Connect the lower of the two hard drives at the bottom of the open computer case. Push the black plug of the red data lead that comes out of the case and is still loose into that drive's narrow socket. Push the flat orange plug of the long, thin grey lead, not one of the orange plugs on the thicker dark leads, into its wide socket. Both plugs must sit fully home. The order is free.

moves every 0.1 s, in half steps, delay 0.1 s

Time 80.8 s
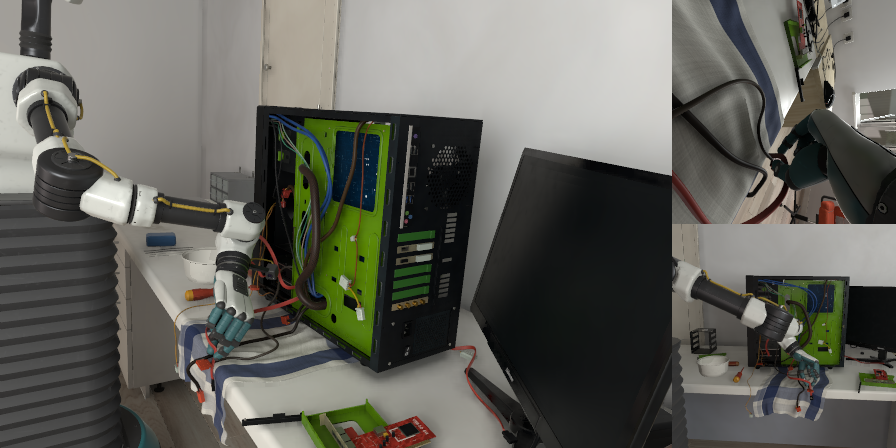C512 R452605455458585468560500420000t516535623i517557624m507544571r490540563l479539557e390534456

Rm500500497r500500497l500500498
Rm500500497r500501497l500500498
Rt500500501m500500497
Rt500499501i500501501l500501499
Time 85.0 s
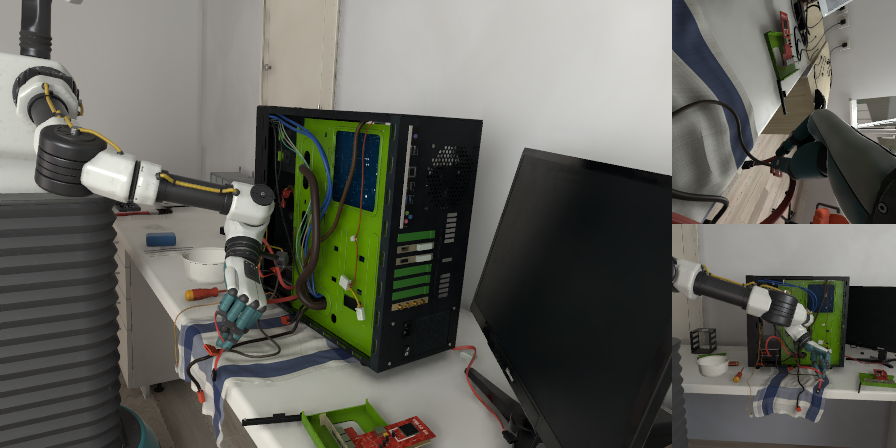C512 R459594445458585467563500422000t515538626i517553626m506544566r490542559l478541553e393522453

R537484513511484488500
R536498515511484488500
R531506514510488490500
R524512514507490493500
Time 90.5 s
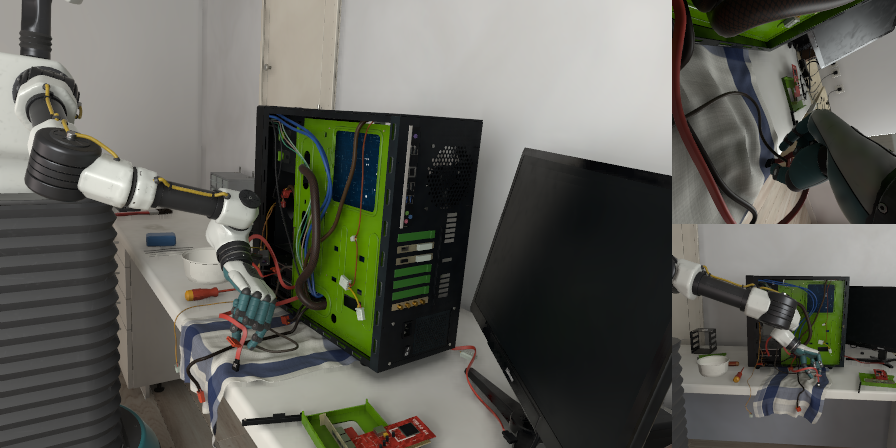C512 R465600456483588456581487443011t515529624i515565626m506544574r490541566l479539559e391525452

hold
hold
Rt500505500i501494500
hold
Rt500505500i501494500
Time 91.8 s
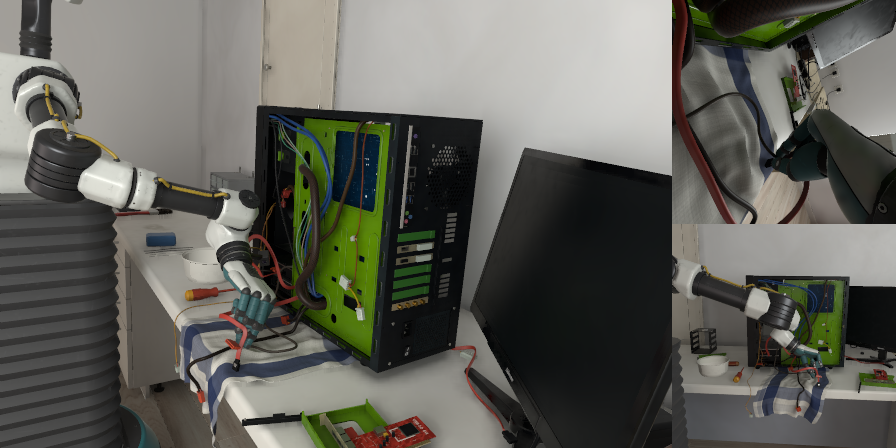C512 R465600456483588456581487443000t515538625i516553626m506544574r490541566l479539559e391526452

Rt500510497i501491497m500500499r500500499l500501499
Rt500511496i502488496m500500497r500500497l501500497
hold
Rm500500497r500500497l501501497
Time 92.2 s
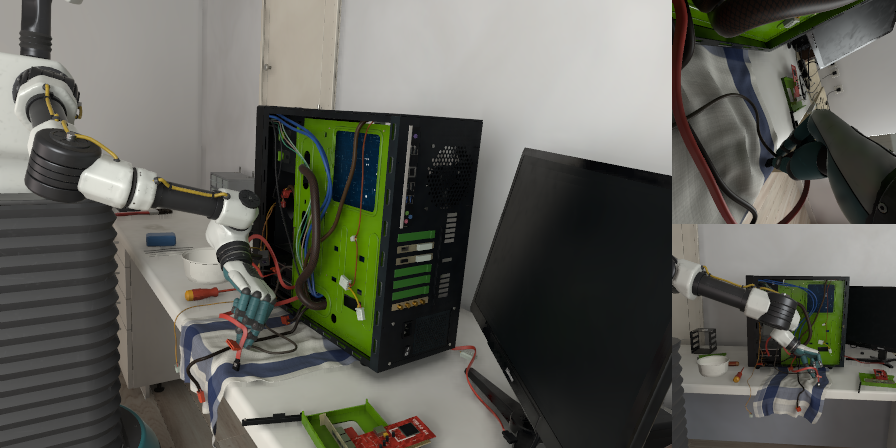C512 R465600456483588456581487443000t515539625i516555626m506544572r490541564l479539558e391526452

Rm500500497r500500497l501500498
Rm500500497l500500498
Rm500500497r500500497l500500498
Rm500500497r500500497
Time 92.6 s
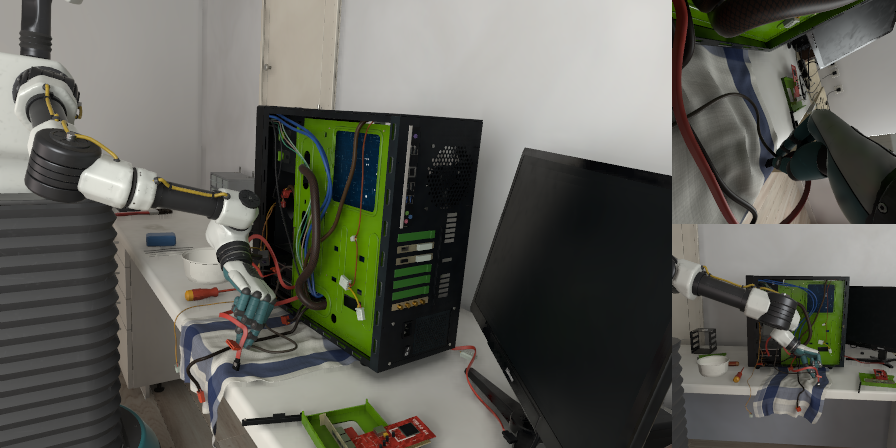C512 R465600456483588456581487443000t515539625i516555626m506544569r490540561l479539555e391526452

hold
Rt500506497i501492497m500500501r500500501l500500501
Rt500499499i500500499m500500505r499500503l500500503
Rt500494499i500506499m500500506r500500504l500499503
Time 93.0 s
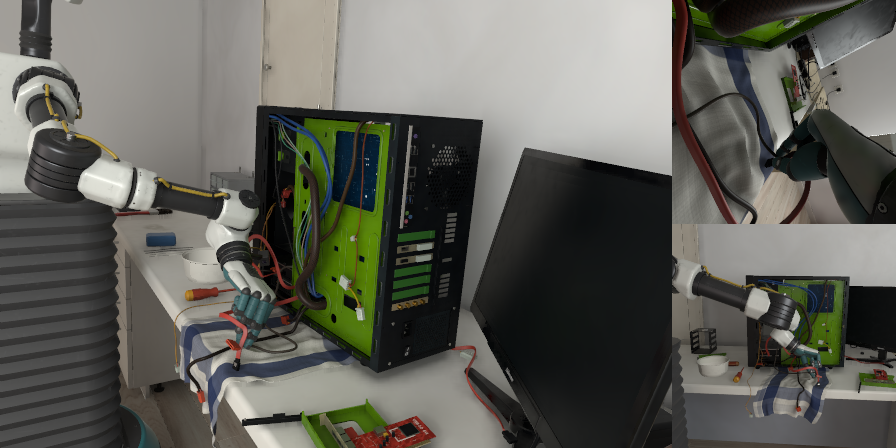C512 R465600456483588456581487443000t515539625i516555626m506544567r491540560l479540554e391526452

Ri499507499m500500506
Rt499493500i499507499r500500502l500500502
Rt500497500i500503500r500500502l500500502
Rt500499500i500501500
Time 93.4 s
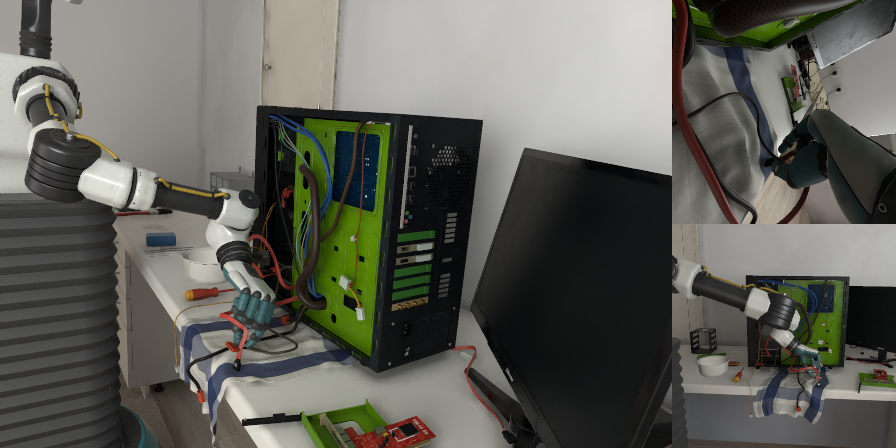C512 R465600456483588456581487443005t515532624i515561625m506544574r490540563l478539557e391526452

Rr500500502l500500502
Rr500500502
hold
hold
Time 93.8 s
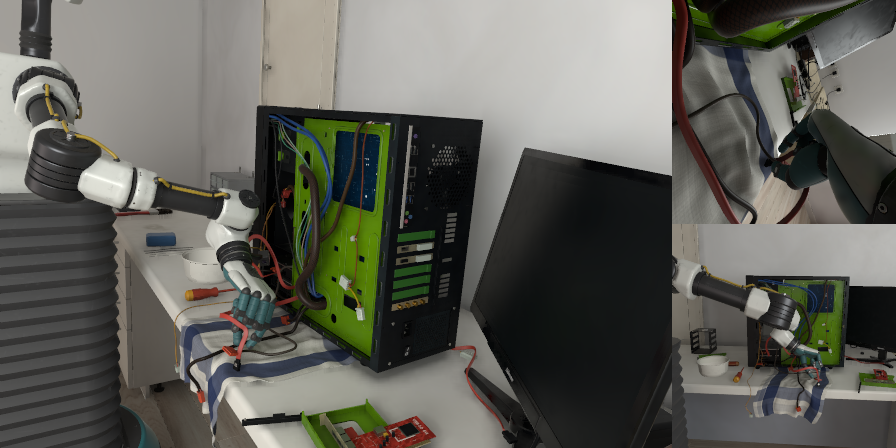C512 R465600456483588456581487443005t515532624i516561625m506544574r490540566l478539559e391526452

Rl501500500
hold
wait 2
R503492502506498499500
R511486505511494498500
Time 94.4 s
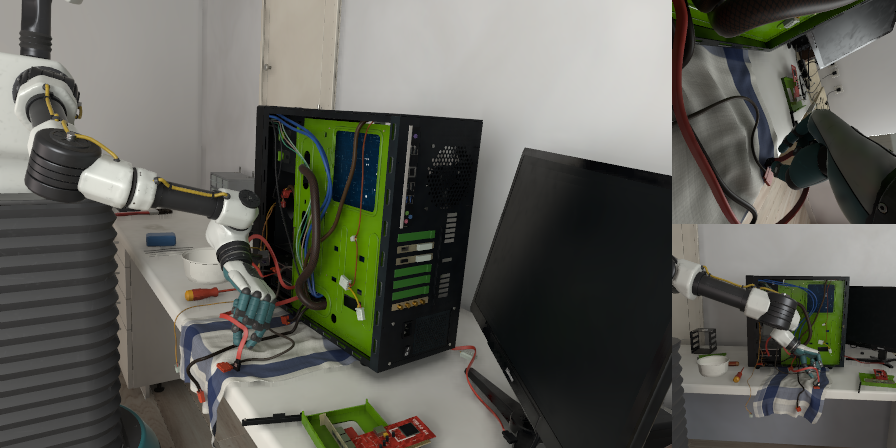C512 R465600456483588456581487443005t515532624i516561625m506544574r490540566l479539560e391526452

R523480509518490498500
R530480513523486499500
R537482513526484498500
R540486513527484497500
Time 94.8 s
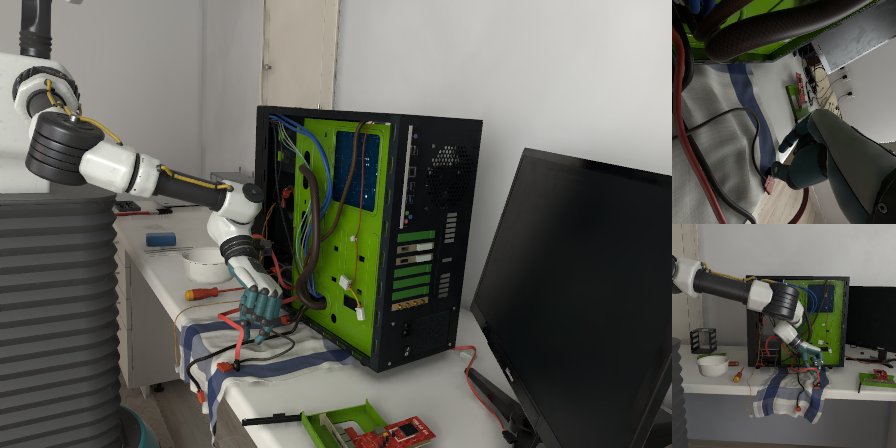C512 R469597458486592464584492447005t515532624i516561625m506544574r490540566l479539560e393517451

R541492514528486495500
R540498513525486495500
R543508512519490496500
R543518512511494498500t500499500i500501500
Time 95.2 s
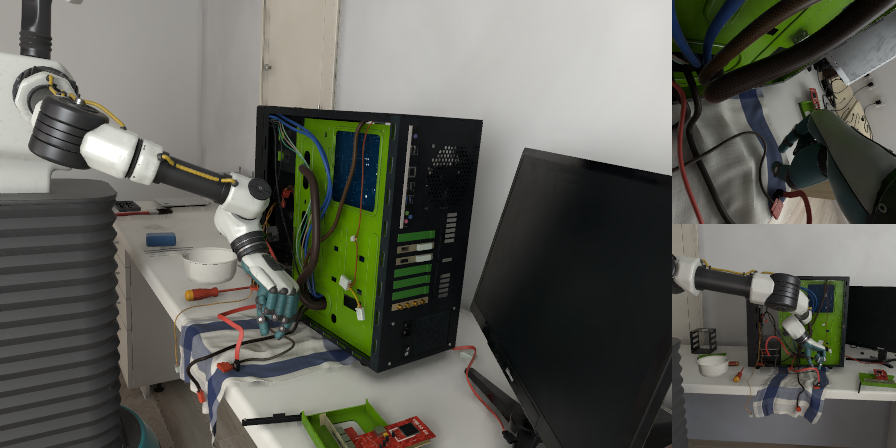C512 R477596461491598480589499454005t515532624i516561625m506544574r490540566l479539560e394513451

R533528513
R522530510
R510526507
R502518504
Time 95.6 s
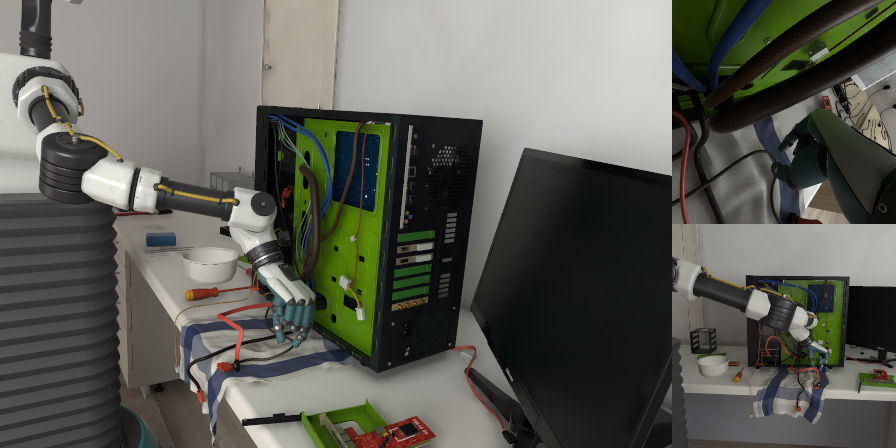C512 R484602463492599485590501457007t515531624i516562625m506544574r490540566l479539560e393528455

R499508502
hold
hold
hold
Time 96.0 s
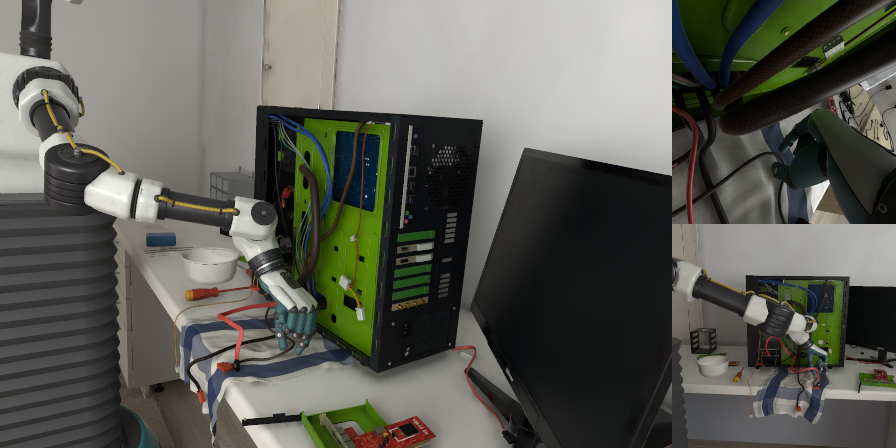C512 R485605463492599485590500457007t515531624i516562625m506544574r490540566l479539560e393531457

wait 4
R497494501t500505500i500497500
hold
R497496501i500497500
Rt500504500i500496500
Rt500504500
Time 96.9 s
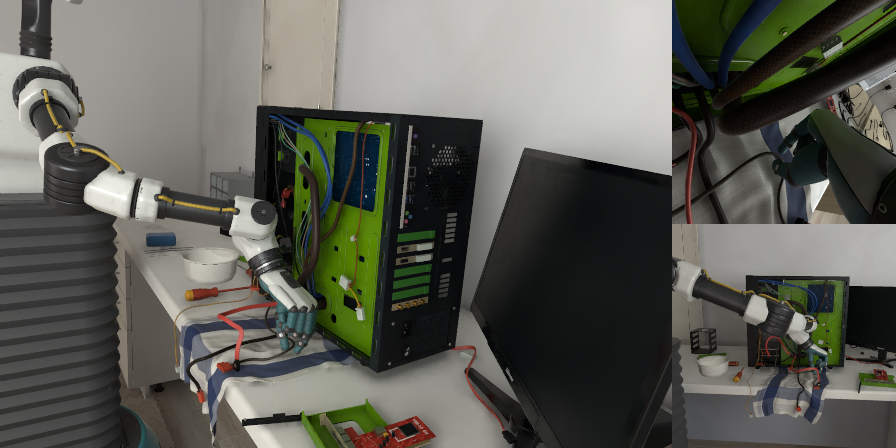C512 R485604463492598485590500457001t515536624i516559625m506544574r490540566l479539560e393531457

Rt500504500i500496500
Rt500504500i501496500
Rt500505500i501495500
Rt500506500i501495500
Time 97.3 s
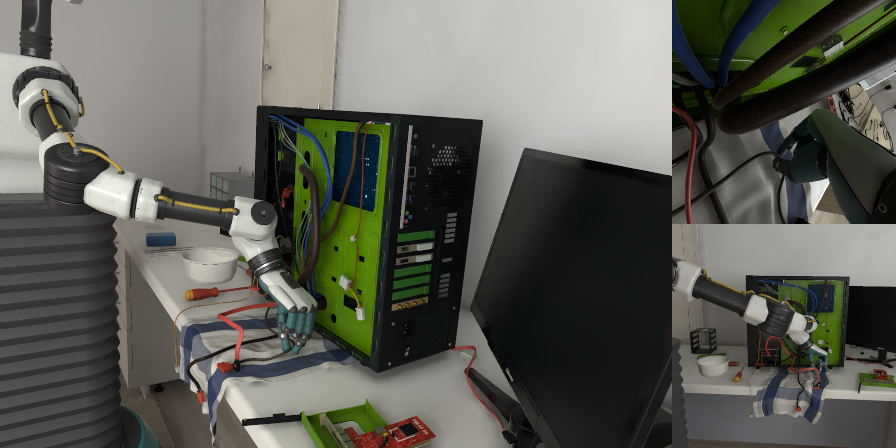C512 R485605463492598485590500457000t515538625i516557626m506544574r490540566l479539560e393531457

Rt500508499i501494499
Rt500509499i501492498
Rt500507498i501495498
Rt500510496i501490497m500500499r500500499l500500499
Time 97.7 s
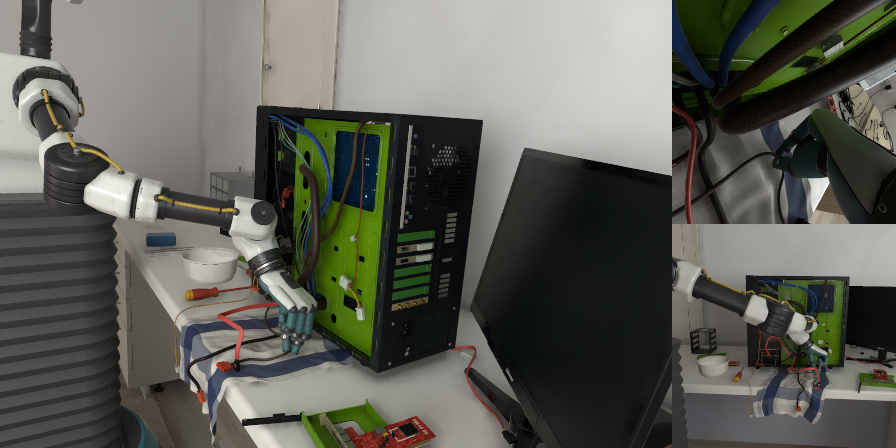C512 R485605463492598485590500457000t515539626i516556627m506544574r490540566l479539560e393531457

Rt501513496i502486496m500500497r500500497l500500497
hold
Ri502487496m500500497r500500497
Rm500500497r500500497l501501498
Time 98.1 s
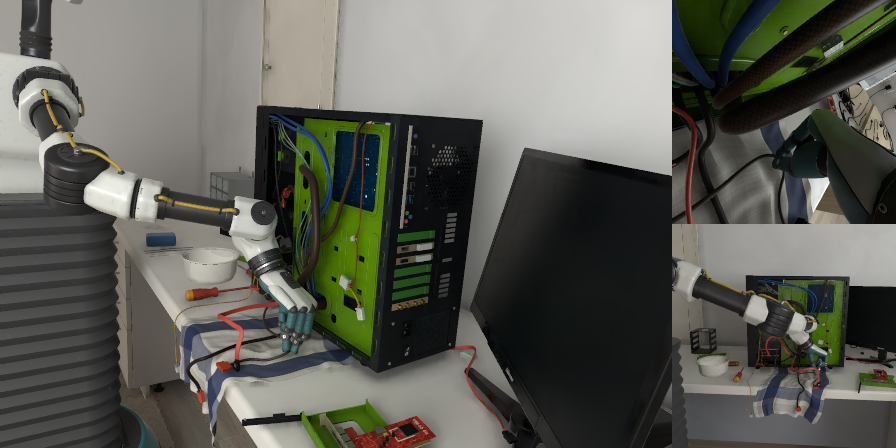C512 R485605463492599485590500457000t515538626i516554626m506544572r490540564l479539557e393531457

Rm500500497l501501498
Rm500500497r500500497l500501498
R497496501m500500497r500500497l500500498
R491496496500502500500m500500497l500500498
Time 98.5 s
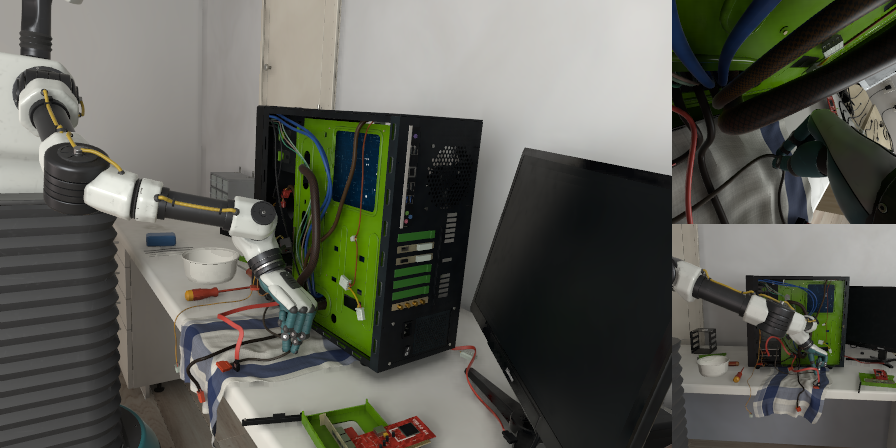C512 R485605463492599485590500457000t515539626i516554626m506544568r491540560l479540555e393531457

R481496492497504501500m500500497r499501498l500501498
R471496485496508502500m500501498
R463498479496510502500
R460498477496512502500r500502499
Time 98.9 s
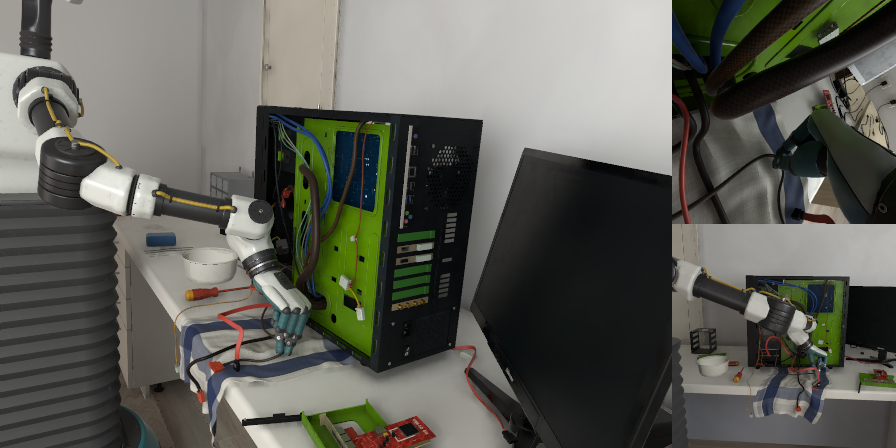C512 R481605461491598483589500453000t515539626i516554626m506544565r490541558l479541553e393529455

R457498478495512504500
R459498479495514504500
R460498477495512504500
R466498482496510502500
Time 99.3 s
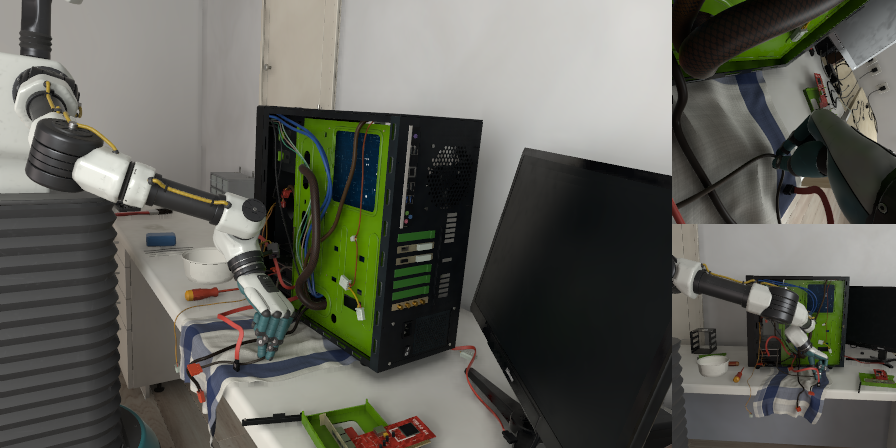C512 R473605456488597481584500446000t515538626i516554626m506545565r490543557l478541552e392521452

R474496485496508502500t501515496
R485496494
hold
hold
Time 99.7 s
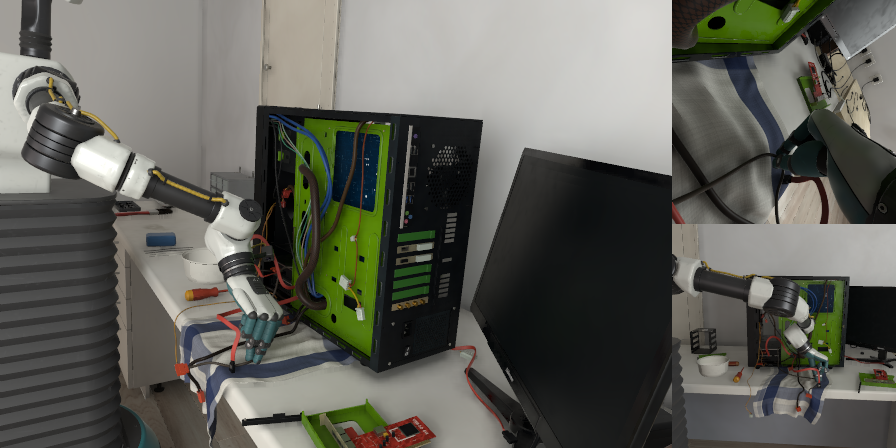C512 R469605454486597480582500442000t515539626i516554626m506545565r490543557l478541552e392516450

hold
hold
Rt501512496i502489496m500500501r500500501
Rt500504498i500497499m500499504r500498503l500500502
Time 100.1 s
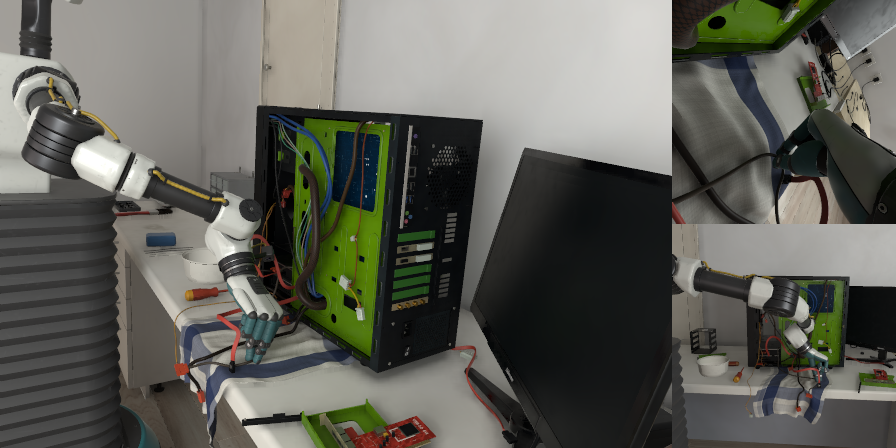C512 R469605454486597480582500442000t515539626i516554626m506545565r490543557l478541552e392516450

Rt500495498i499506499m500498508r500499503l500499504
Rt500493498i499510499m500499508r500498507l500499503
R497496501t500493498i499511498m500500506l500499502
Ri499508499r500499505l500500502
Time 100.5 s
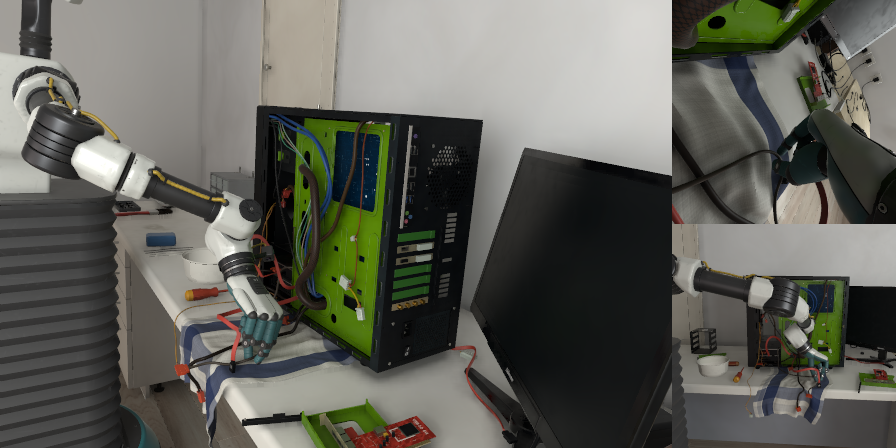C512 R469605454486597480582500442002t515534625i516559625m506543573r490540563l478540556e392516450

Rt500498500i500503501
Ri500500501
Rl500500502
hold
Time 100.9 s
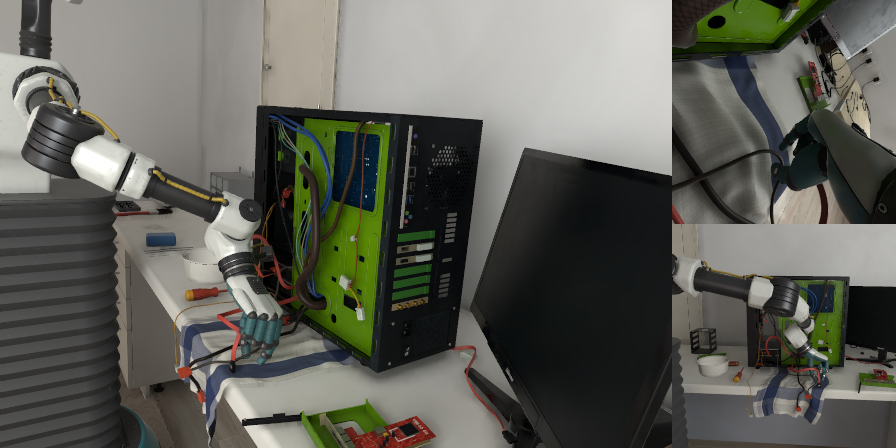C512 R469605454486597480582500442009t515530624i515564626m506544574r490540566l478540557e392516450

hold
R498490506l501499501
R499484512497500501500
R502476518496500502500
R501470523495500504500
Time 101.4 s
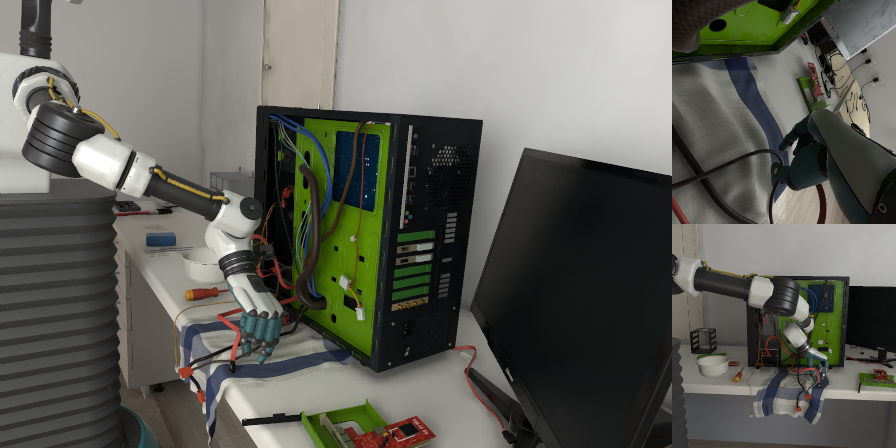C512 R469604454486597479582500442008t515530624i516564626m506544574r490540566l479539559e392515450

R502458526494500505500
R497448525490502508500
R491438520485504511500
R481434516481506514500
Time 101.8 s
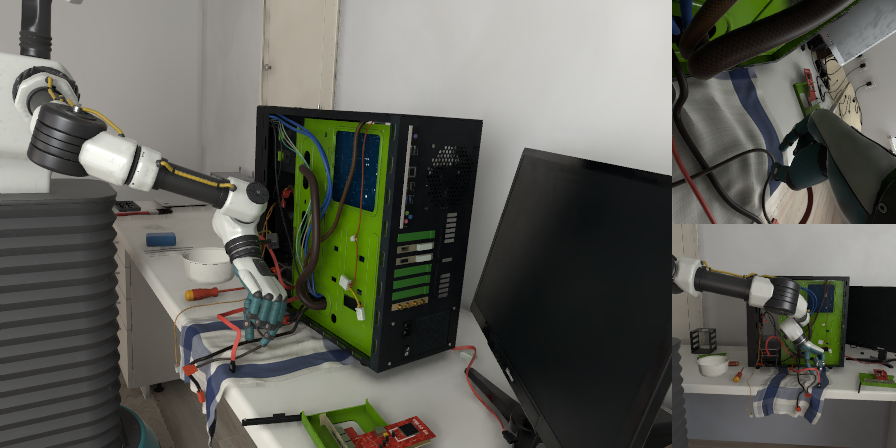C512 R470597459482595475582500442008t515530624i516564626m506544574r490540566l479539560e394515451

R468438512480512515500
R455448505480518515500
R448464501481524516500
R449478494484526516500
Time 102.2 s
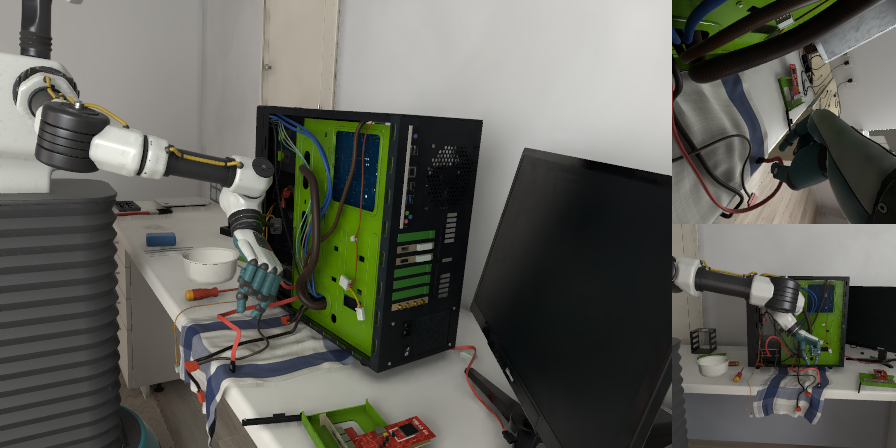C512 R464586461471589465577500436008t515530624i516564626m506544574r490540566l479539560e395514452

R448496488487528515500
R445508481488526514500
R445526477490522510500
R449540475495514507500
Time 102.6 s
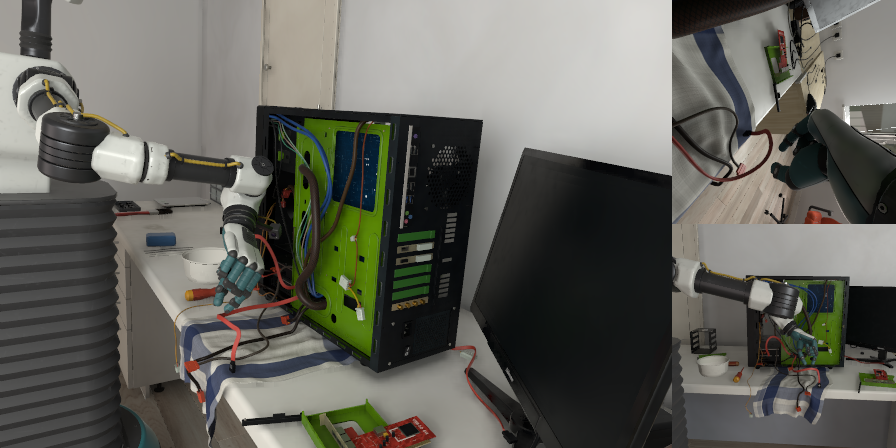C512 R453584458456582463564500423008t515530624i516564626m506544574r490540566l479539560e395518453

R455552476500506500500
R462556478502498497500
R471548485502496497500
R480536491502498497500
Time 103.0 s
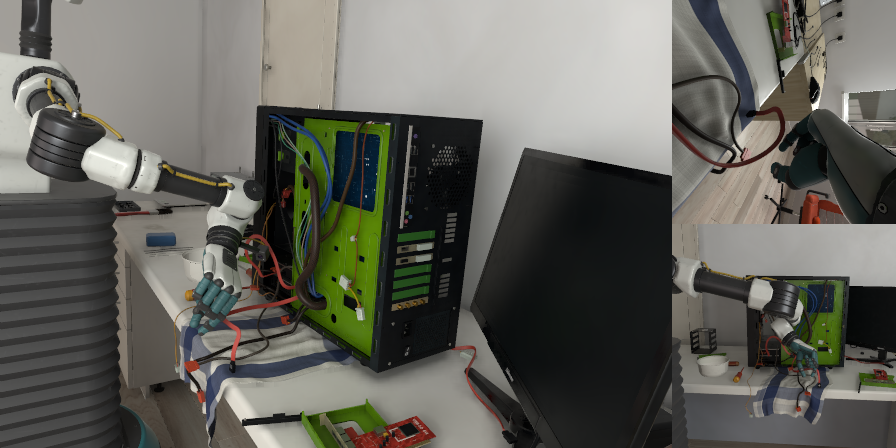C512 R445594453453581465560500420008t515530624i516564626m506544574r490540566l479539560e393517451

R489520495
R496506499
hold
hold
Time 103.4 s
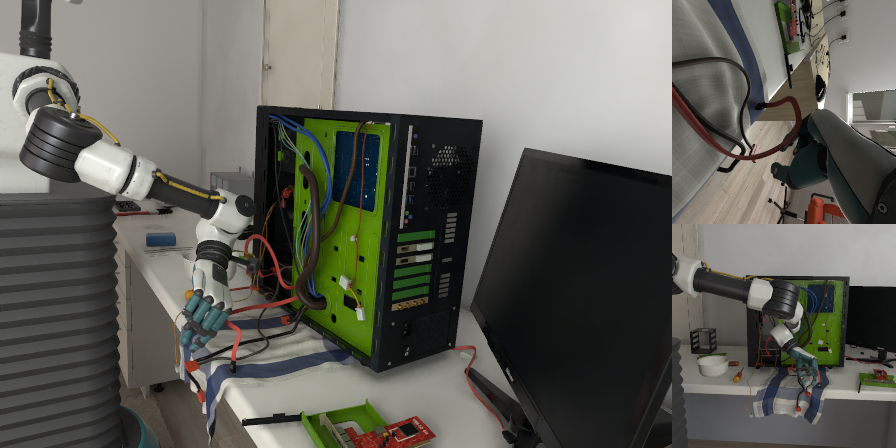C512 R442599452455582465561500421008t515530624i516564626m506544574r490540566l479539560e391517450

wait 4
R499498502
hold
hold
hold
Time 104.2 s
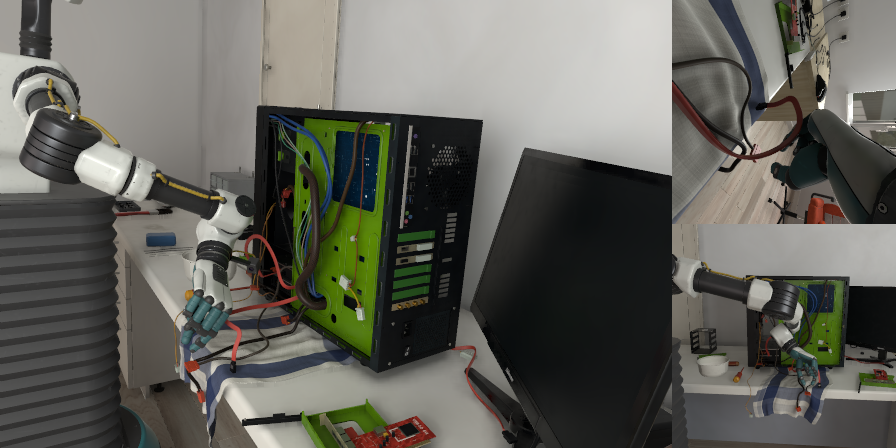C512 R442600452455582465561500421008t515530624i516564626m506544574r490540566l479539560e391518450

R502498504502498497500i500499500
R505502506506496495500t500501500
R512506508510494490500t500506499i500495499m500500499r500500499l500500499
R515512510512494486500t500501500i500499500m499500500r500501500l500499500
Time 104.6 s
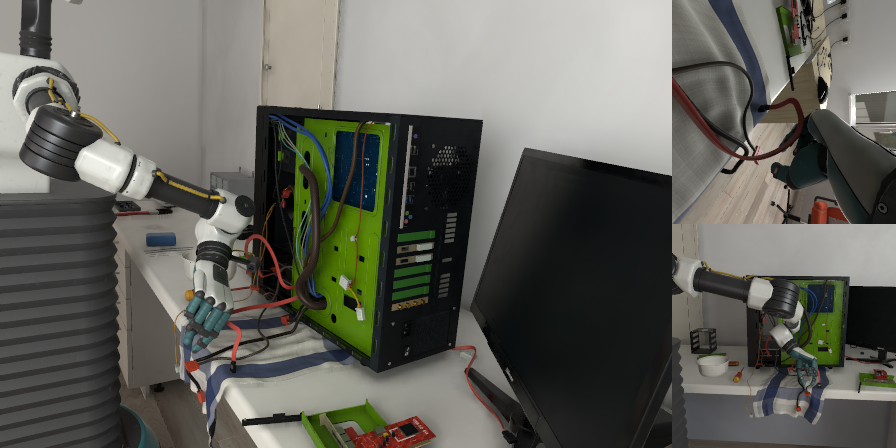C512 R443600453457584466562500422007t515531624i516563626m506544574r490540566l479539560e392517450

R515516510511496484500t500504499i500495499m500500499r500500499l500500499
R512520511513496485500t500499500i500501500m500500501r500500501l500500501
R509518508511496488500t500504499i500497499m500500499r500500499l500501500
R507512507508498491500t501506499i501495499m500500497r500500497l500500498
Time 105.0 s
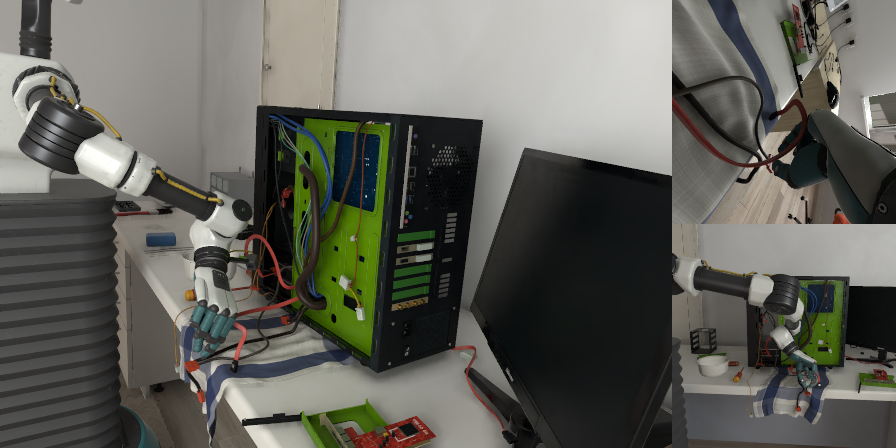C512 R446604455467590472565500424003t515534624i516560625m506544574r490540566l479539559e392514450

R504504505505498493500l501500497
Rt500504499m500500497r500500497l501500497
Rt499495501i499504501m500500502r500500502l500500502
Rr500500502l500500502
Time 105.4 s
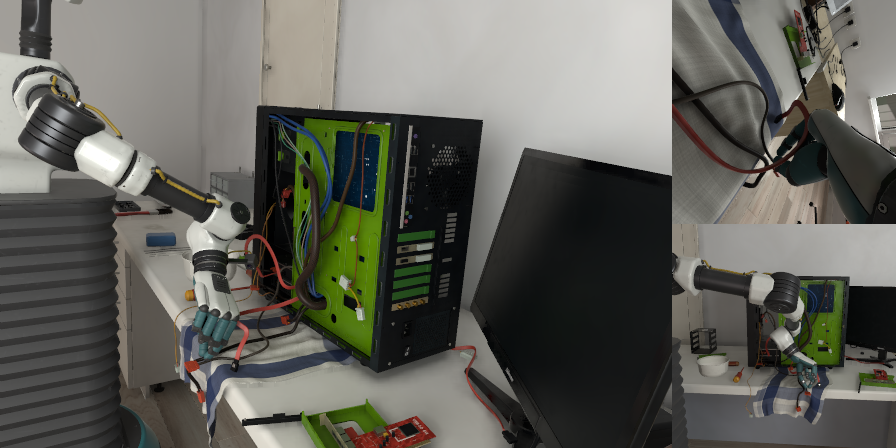C512 R448606455471592474566500425000t516540623i517555624m506544571r490540562l479539556e392512450

hold
Rm500500502r500500502l500500501
R498498499498508499500t500497500i500503500
R501498496495518497500
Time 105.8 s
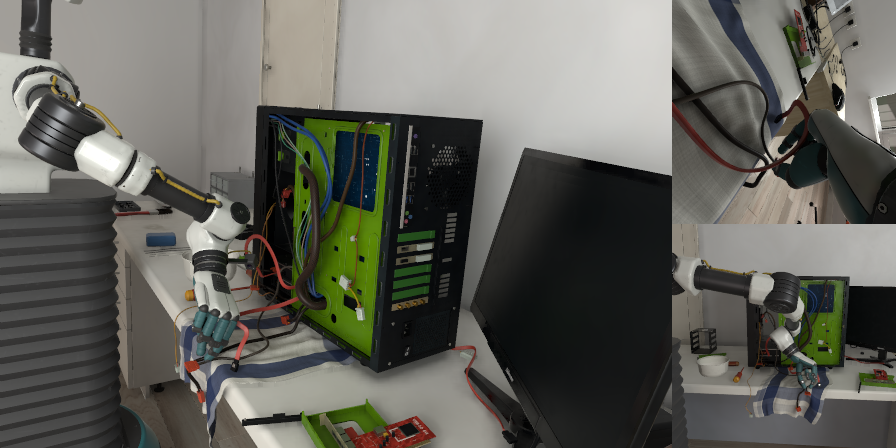C512 R448606455470592474566500425003t515534624i516559625m506544574r490540565l479539559e392512450

R501502496493522495500
R501504498
R497508501t500501500
R497510501t501505499i500496499m500500498r500501499l500500499
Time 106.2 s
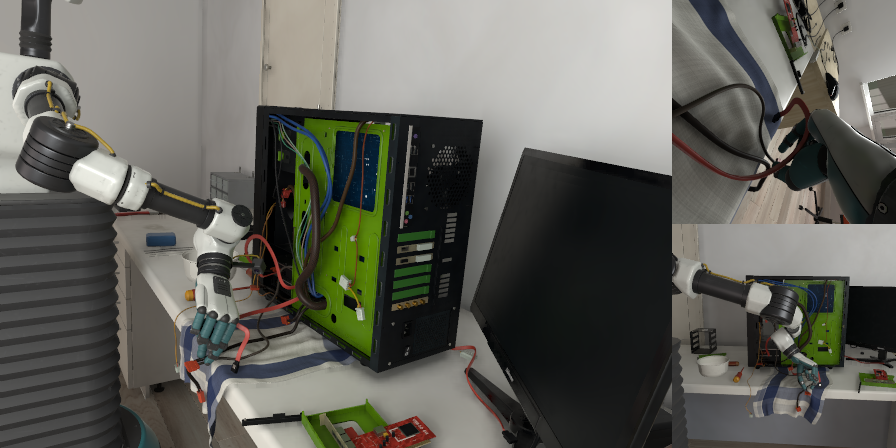C512 R448607455470592475557497418006t515532624i516561625m506544575r490540566l478539559e390521450

R497512501t500499500i499502500m500500499r500501500l501500500
R499510502t500503500i500498500r500500499
R500508500t500497501i500503501m500500501r500500501l500500501
R499506502t500503500i500498500m500499500r500500499l500500499
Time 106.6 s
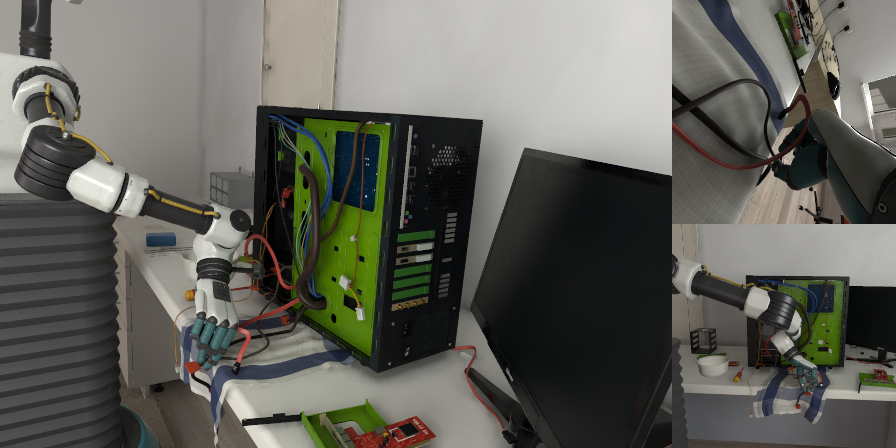C512 R448610455470592475557496418003t515534624i516561625m506544574r490540566l479539559e388525451

Rt500498501i499501501m500500501r499500500l500500501
hold
Rt501497500i500501500r500500501l500500501
Rt501498500
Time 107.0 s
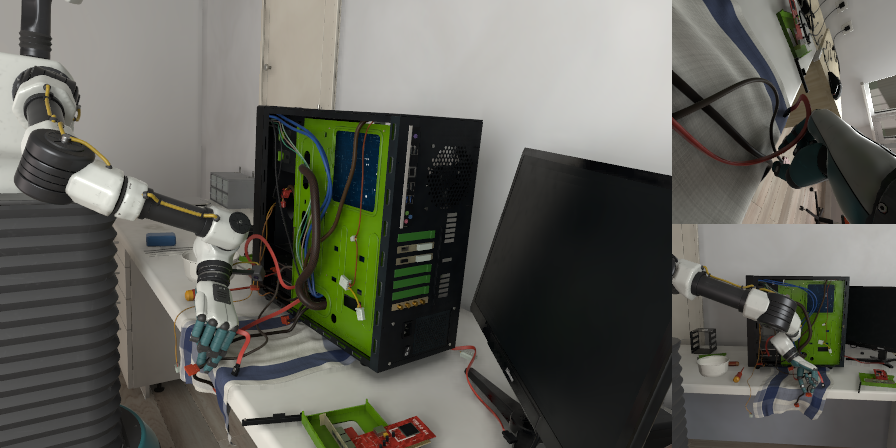C512 R448610455470592475557496418005t514533625i515562626m506544574r490540566l479539560e388526451

Rt501498500
hold
Rt502498500
hold
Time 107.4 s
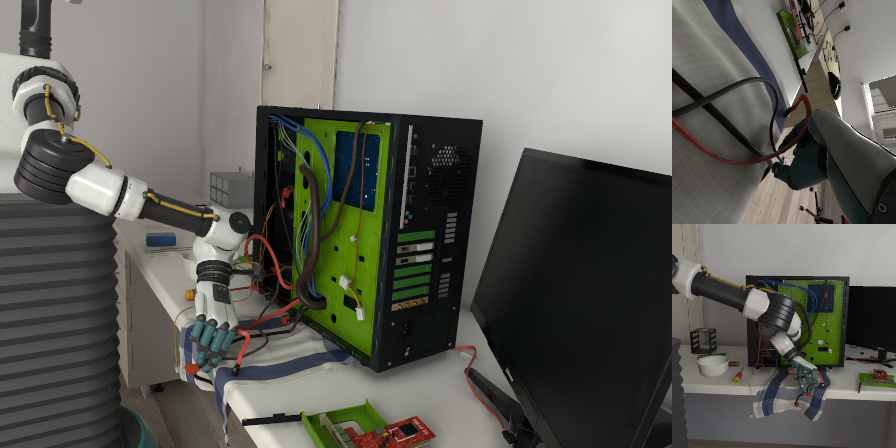C512 R448610454470592475557496418006t514532624i516561625m506544575r490540566l479539560e388526451

hold
Rt502500501
hold
hold
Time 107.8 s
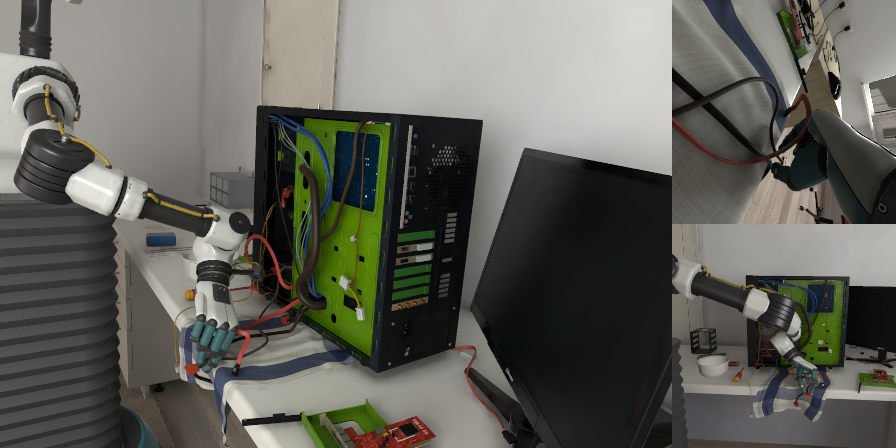C512 R448610454470592475557496418007t515531624i516561625m506544575r490540566l479539560e388526451

hold
Rt501500500
hold
hold
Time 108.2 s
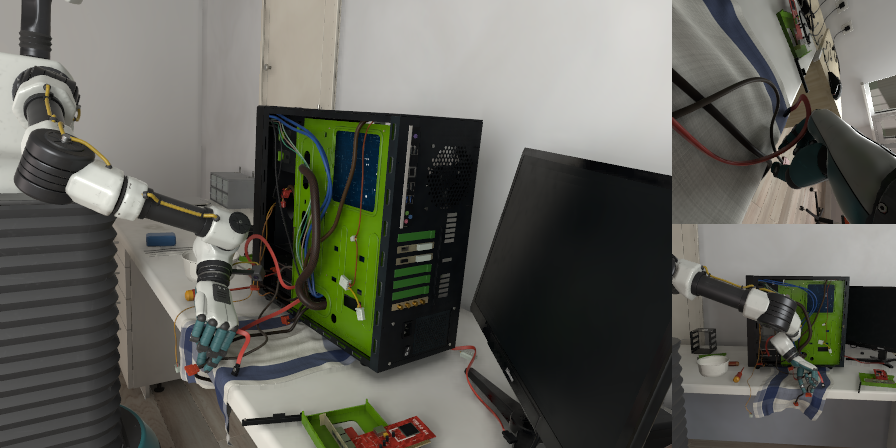C512 R448610455470592475557496418006t515532625i516561625m506544575r490540566l479539560e388526451

Rt501500500
hold
R498500499
Rt500506500i500496501
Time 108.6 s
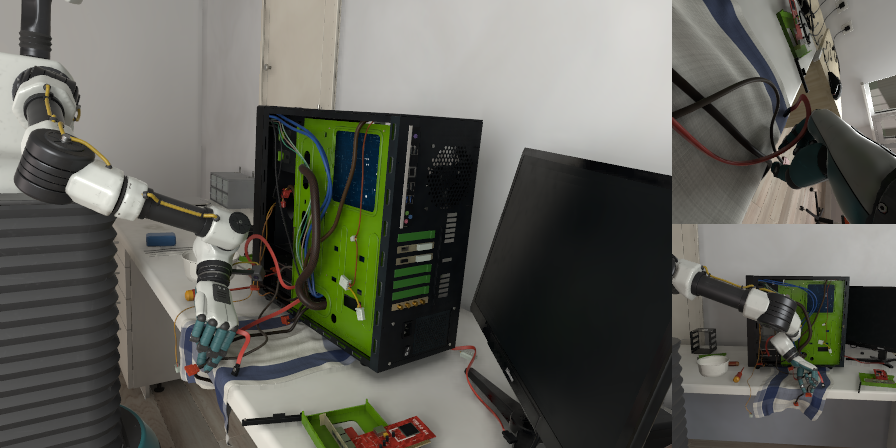C512 R448610454470592475557496418006t515532625i516561625m506544575r490540566l479539560e388526451

hold
R499498502t500506500i501495500
Rt500506499i501493499
Rt501506499i501493499
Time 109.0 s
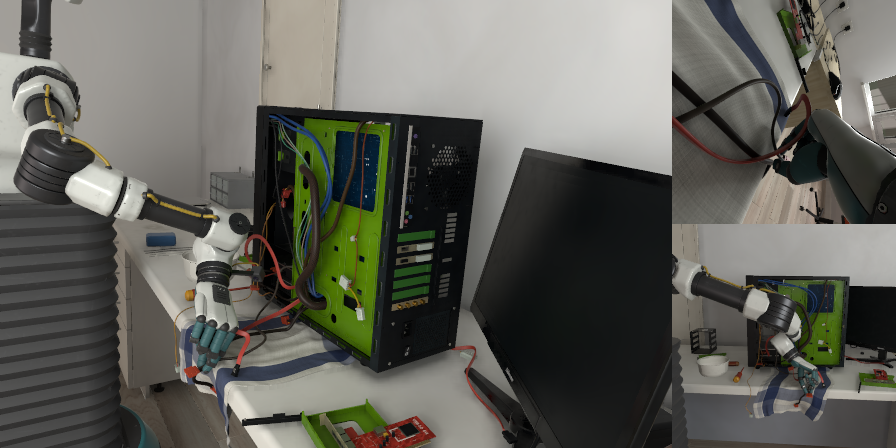C512 R448611454470592475557496418000t514537625i516557626m506544575r490540566l479539560e388526451

hold
Rt501507500i501494499
Rt501505499i501496499
Rt501511497i502491497m500500498r500500498l500500498
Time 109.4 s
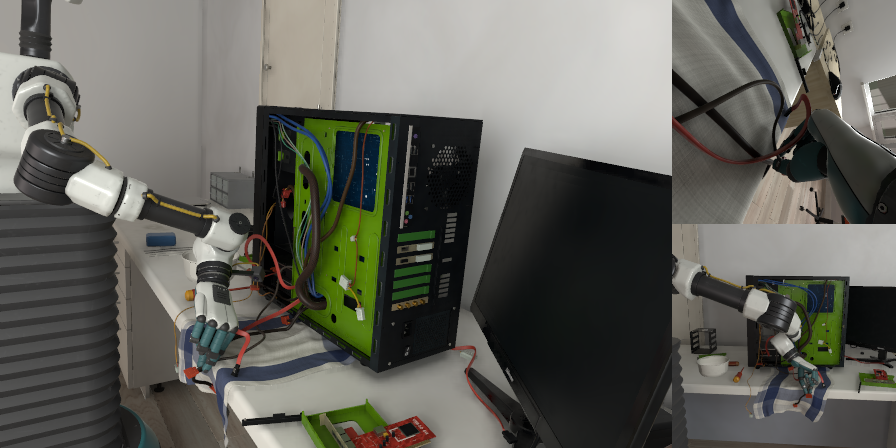C512 R448611454470592475557496418000t515537626i516554626m506544575r490540566l479539560e388526451

Rt501514495i502487495m500500497r500500497l501500497
hold
Rt501516495i502489496m500500497r500500497l501501497
Ri502489496m500500497r500500497
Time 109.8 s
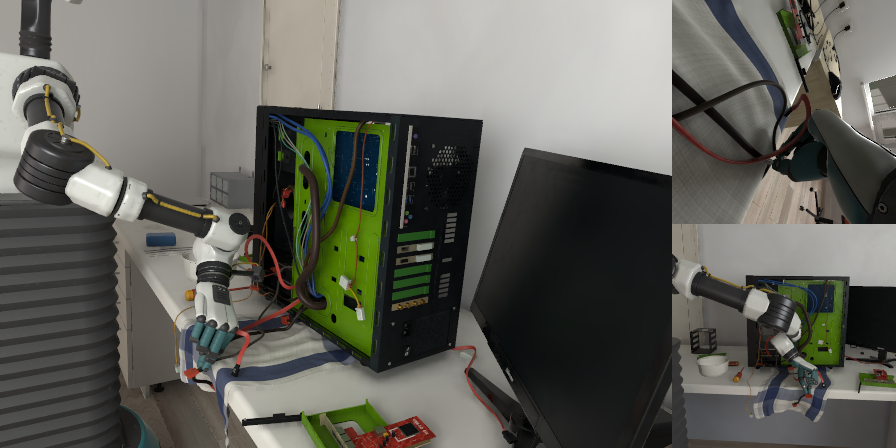C512 R448611454470592475557496418000t515537626i517551625m506544572r490540564l479539557e388526451

Rm500500497l500500498
Rm500500497r500500497l500500498
Rm500500497l500500498
Rm500500497r500500497l500501498
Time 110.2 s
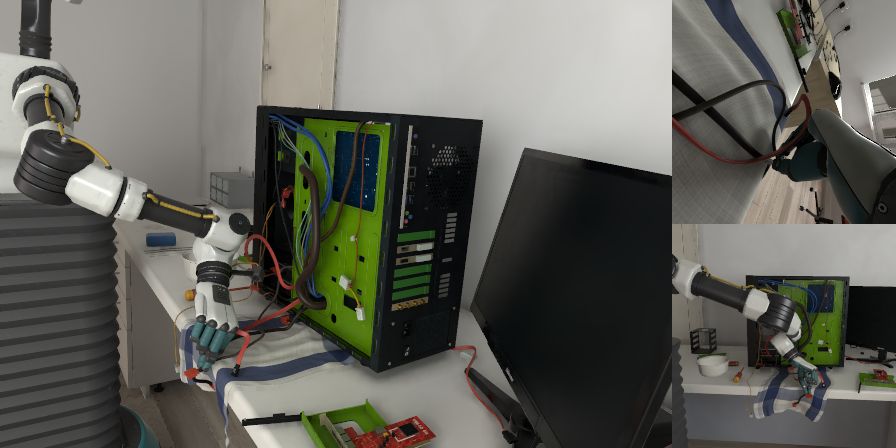C512 R448611454470592475557496418000t515537626i517551625m506544568r490540560l479540554e388526451

Rm500500497r500501497l500501498
Rm500500497l500501498
hold
R497496498499500502500m500501498r499501499l500501499
R495496494498500503500l500501499
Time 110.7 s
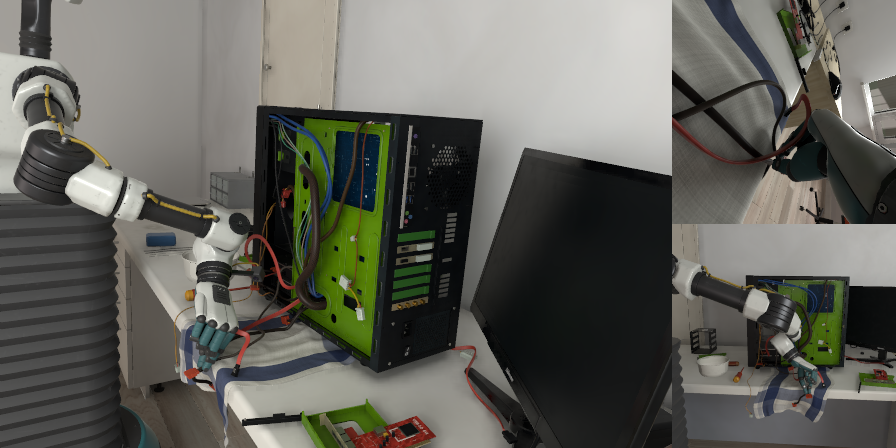C512 R448611454470592475557496418000t515537626i517551625m506544564r491541557l478541552e388526451

R494498488495500507500r499501499
R493500483494502508500r500501499
R494506484493502510500
R495512489492500512500
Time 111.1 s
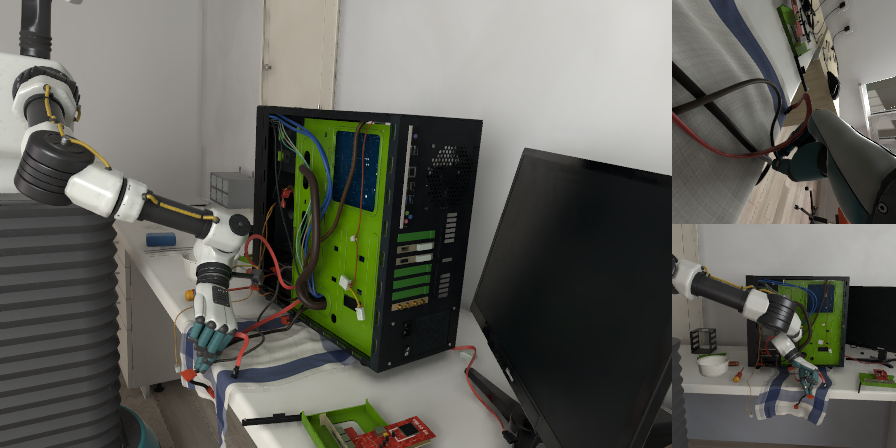C512 R447611452466590473557497418000t515537626i517551625m506545563r490542556l478542551e388527451

R496516495492500512500r500501500
R497514498493500510500
hold
hold
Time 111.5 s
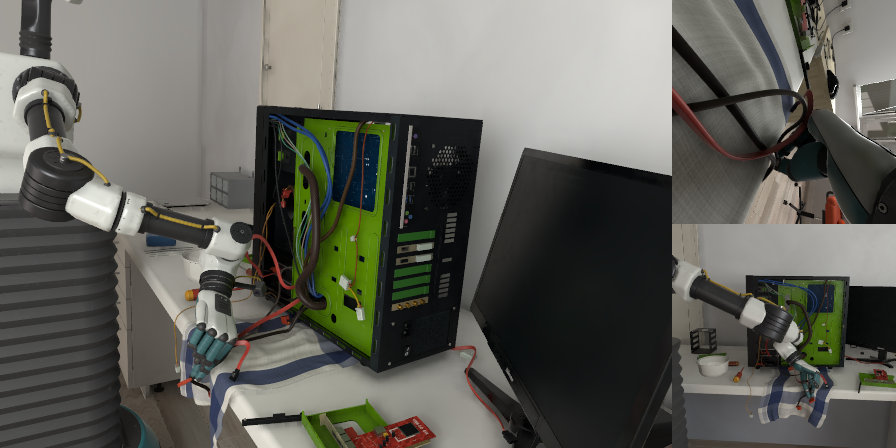C512 R446614450460586469557497418000t515537626i517551625m506545563r490543556l478542551e387535454

hold
hold
hold
R499498502
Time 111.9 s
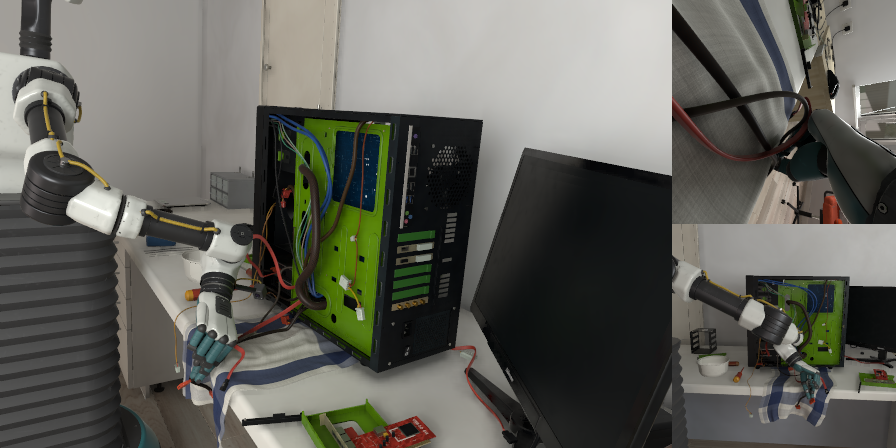C512 R446614450459586468557497418000t515537626i517551625m506545563r490543556l478542551e387535455

hold
hold
hold
hold
